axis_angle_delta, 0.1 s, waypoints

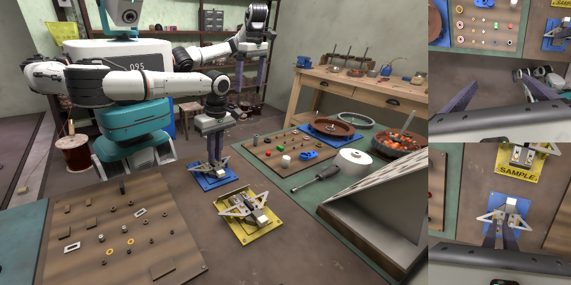R 430 103 42, 0 0 -100, -15 -99 0, 16. L 315 401 219, 0 0 -100, 0 -100 0, 128. Base. Camera 832 -282 444, -62 59 -52, 68 74 2

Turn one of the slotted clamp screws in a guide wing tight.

right position: 0.2 -0.4 0.0; rotation: 0.00 0.00 1.00 39.5
left position: 0.1 0.0 0.0
base: -0.1 0.0 0.0
